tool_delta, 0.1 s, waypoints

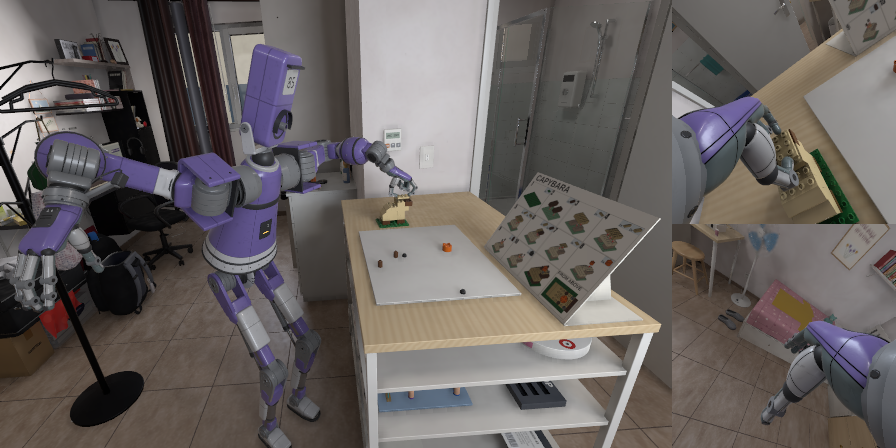R -482 288 498, 0 100 0, -7 -1 -100, 96, tips 15 -12 123, 21 106 124, 4 106 125, -13 107 122. L 253 434 1322, 0 100 0, -100 0 -7, 26, tips 17 -19 107, 16 -75 108, 6 -45 63, -10 -42 56. Base. Camera 553, -2 38 93, 100 6 0

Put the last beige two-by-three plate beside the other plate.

R500500500500500500500t500500500 L501500504500500500485t500489497i502511496m500500500r500500500 B500500500
